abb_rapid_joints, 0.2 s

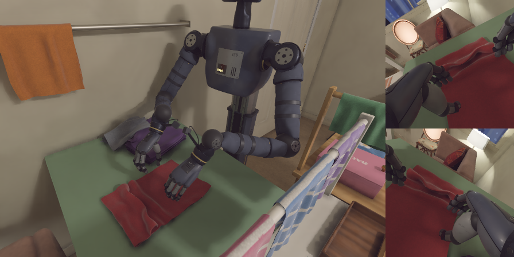R joints 26 19 -45 102 7 -73 58, 548 -52 878, 6 21 -98, 100 -9 4, 48, tips 15 17 124, 21 79 126, 4 80 125, -12 80 122, -28 82 109. L joints 23 23 -35 101 19 -67 38, 559 99 878, 2 -22 -98, -100 8 -4, 50, tips 15 -15 124, 21 -79 125, 4 -81 125, -12 -80 122, -28 -82 110. Torso joints 770. Base. Camera 918 458 1441, -66 -54 -53, -64 76 3
T_ROB_R: MoveAbsJ [26.2,19.0,-45.3,101.6,7.2,-73.1,58.1], vmax, fine, tool0;
T_ROB_R: g_MoveTo 47.6;
T_ROB_R: Set_thumb [15.0,16.8,124.5];
T_ROB_R: Set_index [21.3,78.8,125.5];
T_ROB_R: Set_middle [4.0,80.1,125.3];
T_ROB_R: Set_ring [-12.5,80.5,121.6];
T_ROB_R: Set_little [-27.6,82.2,109.3];
T_ROB_L: MoveAbsJ [23.2,22.9,-35.2,100.7,19.5,-66.7,38.4], vmax, fine, tool0;
T_ROB_L: g_MoveTo 49.9;
T_ROB_L: Set_thumb [15.5,-15.1,124.4];
T_ROB_L: Set_index [21.4,-79.3,125.1];
T_ROB_L: Set_middle [4.0,-80.5,125.4];
T_ROB_L: Set_ring [-12.5,-80.5,121.7];
T_ROB_L: Set_little [-27.9,-81.8,109.5];
Set_torso [770.4];
Set_base [0.0,0.0,0.0];

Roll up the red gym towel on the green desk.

T_ROB_R: MoveAbsJ [24.7,19.3,-45.9,104.1,6.1,-74.8,58.7], vmax, fine, tool0;
T_ROB_R: g_MoveTo 49.9;
T_ROB_R: Set_thumb [15.0,14.0,124.5];
T_ROB_R: Set_index [21.4,79.3,125.8];
T_ROB_R: Set_middle [4.0,79.3,125.2];
T_ROB_R: Set_ring [-12.5,80.9,121.5];
T_ROB_R: Set_little [-27.6,82.4,109.3];
T_ROB_L: MoveAbsJ [21.2,23.8,-35.1,103.5,19.0,-67.7,39.2], vmax, fine, tool0;
T_ROB_L: g_MoveTo 44.1;
T_ROB_L: Set_thumb [15.4,-17.4,124.3];
T_ROB_L: Set_index [21.4,-77.9,125.1];
T_ROB_L: Set_middle [4.0,-79.5,125.3];
T_ROB_L: Set_ring [-12.5,-81.0,121.7];
T_ROB_L: Set_little [-27.9,-82.5,109.5];
Set_base [-0.1,0.0,0.0];
